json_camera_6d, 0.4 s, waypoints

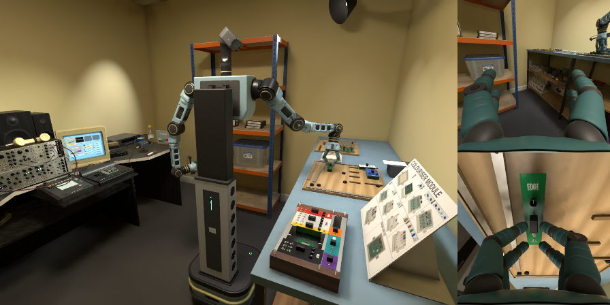R 650 69 1479, -11 99 6, 89 12 -44, 17, tips 19 -16 131, 19 17 131, -19 16 131, -19 -16 131. L -169 80 1695, 85 -25 46, 51 20 -84, 112, tips 19 66 131, 19 -66 131, -19 -66 131, -19 66 131. Base. Camera 1401, -2 -96 -28
{"right": {"position": [0.650, 0.069, 1.479], "rotation": [0.442, -0.004, 0.897, 0.890, 0.122, -0.439], "gripper": 0.017, "thumb": [0.019, -0.016, 0.131], "index": [0.019, 0.017, 0.131], "middle": [-0.019, 0.016, 0.131], "ring": [-0.019, -0.016, 0.131]}, "left": {"position": [-0.169, 0.080, 1.695], "rotation": [-0.120, -0.947, -0.297, 0.506, 0.199, -0.839], "gripper": 0.112, "thumb": [0.019, 0.066, 0.131], "index": [0.019, -0.066, 0.131], "middle": [-0.019, -0.066, 0.131], "ring": [-0.019, 0.066, 0.131]}, "base": [0.000, 0.000, 0.000]}

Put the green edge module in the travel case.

{"right": {"position": [0.650, 0.069, 1.479], "rotation": [0.442, -0.004, 0.897, 0.890, 0.122, -0.439], "gripper": 0.004, "thumb": [0.019, -0.011, 0.131], "index": [0.019, 0.011, 0.131], "middle": [-0.019, 0.008, 0.131], "ring": [-0.019, -0.008, 0.131]}, "left": {"position": [-0.169, 0.080, 1.695], "rotation": [-0.119, -0.947, -0.298, 0.506, 0.200, -0.839], "gripper": 0.112, "thumb": [0.019, 0.066, 0.131], "index": [0.019, -0.066, 0.131], "middle": [-0.019, -0.066, 0.131], "ring": [-0.019, 0.066, 0.131]}, "base": [0.000, 0.000, 0.000]}
